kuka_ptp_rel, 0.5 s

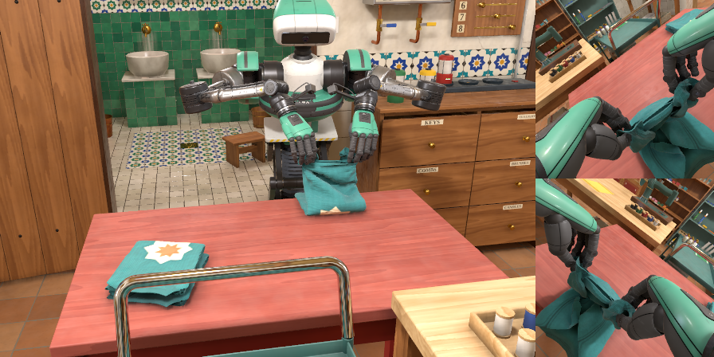R joints 97 37 -76 96 72 -66 40, 596 -34 146, -6 17 -98, 93 38 0, 3, tips 16 42 123, 21 59 126, 4 60 125, -12 54 121, -28 56 109. L joints 92 45 -70 105 61 -75 58, 590 96 143, -1 -18 -98, -100 6 0, 0, tips 15 -47 121, 22 -60 126, 4 -56 125, -12 -52 121, -28 -54 109. Torso joints 175. Base. Camera 2034 -194 644, -93 3 -36, 4 100 -1

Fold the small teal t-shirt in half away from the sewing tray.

R: PTP_REL {A1 -0.44, A2 1.26, A3 -0.15, A4 2.51, A5 -1.84, A6 0.96, A7 1.41}
R: GRIP(0.0)
L: PTP_REL {A1 -0.50, A2 0.98, A3 -0.17, A4 2.27, A5 -1.84, A6 0.57, A7 1.36}
